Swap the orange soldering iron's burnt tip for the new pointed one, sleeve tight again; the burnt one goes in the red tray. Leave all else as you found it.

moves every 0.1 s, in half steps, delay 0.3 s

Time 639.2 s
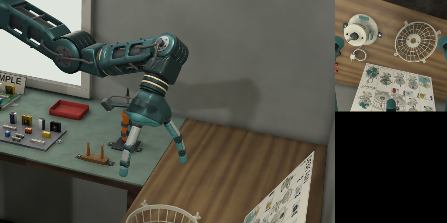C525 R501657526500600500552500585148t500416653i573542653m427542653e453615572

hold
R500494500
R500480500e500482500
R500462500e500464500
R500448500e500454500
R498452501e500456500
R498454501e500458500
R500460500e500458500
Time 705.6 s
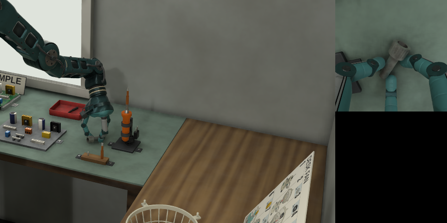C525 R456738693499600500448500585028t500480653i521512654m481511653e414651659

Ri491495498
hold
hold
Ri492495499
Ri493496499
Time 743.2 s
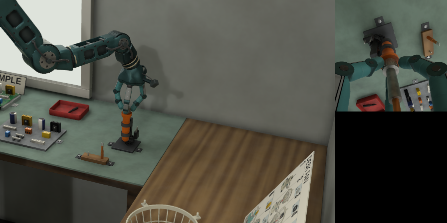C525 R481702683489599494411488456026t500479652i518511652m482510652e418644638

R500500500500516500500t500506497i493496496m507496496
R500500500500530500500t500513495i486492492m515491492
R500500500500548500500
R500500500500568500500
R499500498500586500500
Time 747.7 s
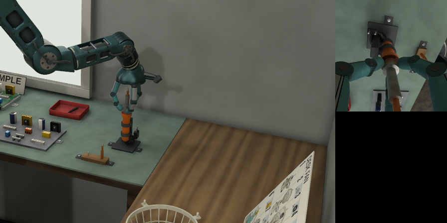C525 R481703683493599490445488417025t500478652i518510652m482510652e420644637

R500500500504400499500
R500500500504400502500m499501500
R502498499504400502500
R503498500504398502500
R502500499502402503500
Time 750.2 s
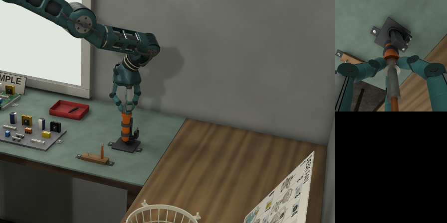C525 R480703683504600499597496475020t500483653i517510653m484509653e444618648

R500498500500564500500t500524485
R502500499500588500500
R502500499500604500500t500526483i466480473m533481473
R502500499500614500500
R500500497502616499500t500529480i463479468m536479468
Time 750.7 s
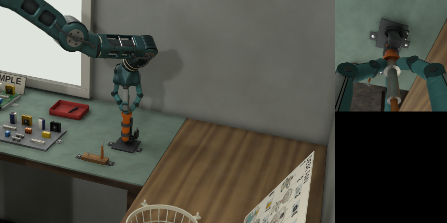C525 R480703683503600498581496442017t500484652i516509652m485509652e438627643

R500498497500618497500t500532477i460477463m539478463
R500498497499618498500t500534476i459476461m541477461
R499498496500616500500
R499498496502610499500
R498500494499574498500
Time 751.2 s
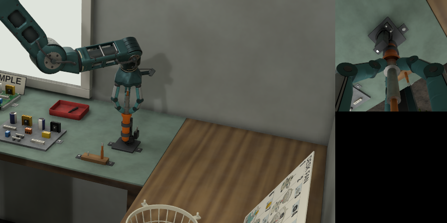C525 R481703683500600496495496400017t500484651i516509652m486508652e424642635

R496498495
Rt500532477i458476460m541477461
hold
Rt500525484i465480472m533482473
Rt500509495i486492493m513493493
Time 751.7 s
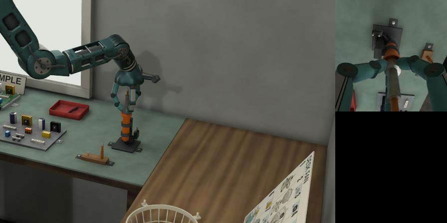C525 R481703683498600498438497421017t500485651i516509652m486508652e416647634

R498494494t500499500i500500501m500500501
R499482496i501501500m499501500
R500464497500502500500t500500499i501501500m499501500
R500436497t500500499i502501499m498501499
R499412498502500499500t500495500i505503500m495503500
R500390500502500496500t500488501i509505500m489506500
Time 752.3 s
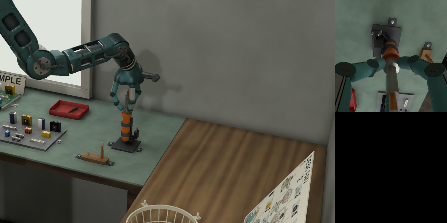C525 R481701683498600498438497422022t500481652i518510653m484509653e416647633

R495382496t500483501i513508500m486508500
R470394477502500499500t500483501i513508500m485508500
R442418456
R424450442
R422470444
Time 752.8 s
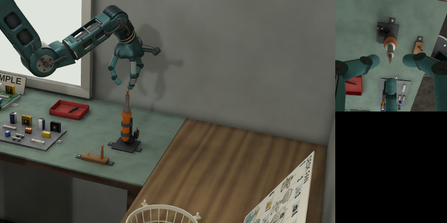C525 R480675682500600500437500422047t500468652i528516653m473515652e418645635

R434484452
R452492463
R474498479
hold
hold
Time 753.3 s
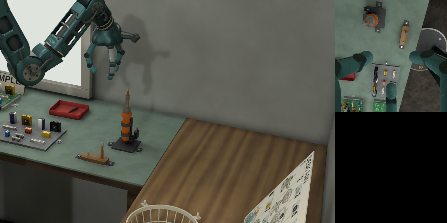C525 R462665669501600501437501422063t500460653i535520653m465520652e410650629

hold
hold
hold
hold
hold
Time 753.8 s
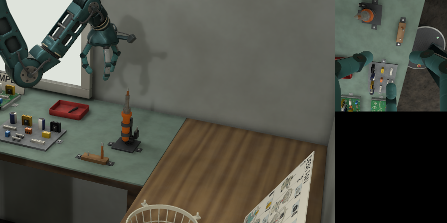C525 R460665668500600500437500422063t500460653i535520653m465520652e408651628

hold
hold
hold
hold
hold
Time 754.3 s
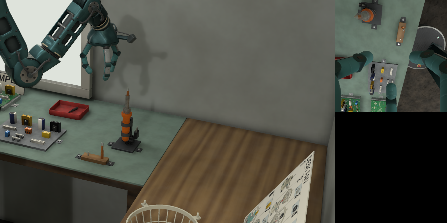C525 R460665668500600500438500422063t500460653i535520653m465520652e408651628

hold
hold
hold
hold
hold
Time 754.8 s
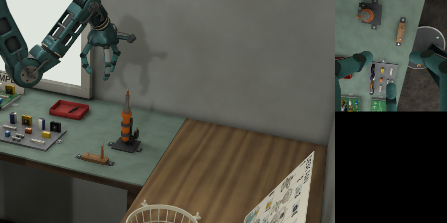C525 R460665668500600500438500422063t500460653i535520653m465520652e408651628

done
